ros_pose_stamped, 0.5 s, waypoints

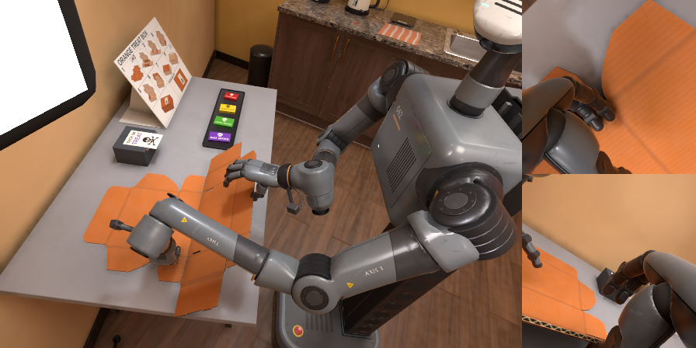R 466 -6 169, 43 -13 -90, 86 -25 45, 59, tips 17 10 123, 27 85 125, 6 85 124, -16 85 121. L 650 98 51, 0 -87 -50, 0 -50 87, 59, tips 17 -9 124, 27 -85 125, 6 -84 125, -16 -85 121. Base. Camera 446 526 804, -4 -69 -73, -99 -8 12
right_pose: {position: {x: 0.4665, y: -0.0058, z: 0.1688}, orientation: {x: 0.780, y: 0.583, z: 0.136, w: 0.184}}
right_gripper: {position: 0.0588}
right_thumb: {thumb_x: 0.0168, thumb_y: 0.0096, thumb_z: 0.1234}
right_index: {index_x: 0.0270, index_y: 0.0847, index_z: 0.1248}
right_middle: {middle_x: 0.0056, middle_y: 0.0850, middle_z: 0.1244}
right_ring: {ring_x: -0.0160, ring_y: 0.0855, ring_z: 0.1209}
left_pose: {position: {x: 0.6496, y: 0.0978, z: 0.0505}, orientation: {x: 0.865, y: 0.001, z: 0.002, w: 0.501}}
left_gripper: {position: 0.0587}
left_thumb: {thumb_x: 0.0169, thumb_y: -0.0089, thumb_z: 0.1238}
left_index: {index_x: 0.0270, index_y: -0.0846, index_z: 0.1248}
left_middle: {middle_x: 0.0056, middle_y: -0.0835, middle_z: 0.1250}
left_ring: {ring_x: -0.0160, ring_y: -0.0853, ring_z: 0.1210}
base: {forward: 0.0000, left: 0.0000, turn_left: 0.000}

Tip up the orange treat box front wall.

right_pose: {position: {x: 0.5526, y: -0.0054, z: 0.2221}, orientation: {x: 0.776, y: 0.597, z: 0.123, w: 0.164}}
right_gripper: {position: 0.0563}
right_thumb: {thumb_x: 0.0176, thumb_y: 0.0122, thumb_z: 0.1234}
right_index: {index_x: 0.0267, index_y: 0.0849, index_z: 0.1248}
right_middle: {middle_x: 0.0056, middle_y: 0.0849, middle_z: 0.1246}
right_ring: {ring_x: -0.0163, ring_y: 0.0850, ring_z: 0.1209}
left_pose: {position: {x: 0.6496, y: 0.0998, z: 0.0409}, orientation: {x: 0.862, y: 0.001, z: 0.001, w: 0.506}}
left_gripper: {position: 0.0695}
left_thumb: {thumb_x: 0.0170, thumb_y: -0.0083, thumb_z: 0.1240}
left_index: {index_x: 0.0268, index_y: -0.0845, index_z: 0.1252}
left_middle: {middle_x: 0.0056, middle_y: -0.1055, middle_z: 0.1230}
left_ring: {ring_x: -0.0165, ring_y: -0.0851, ring_z: 0.1211}
base: {forward: 0.0000, left: 0.0000, turn_left: 0.001}
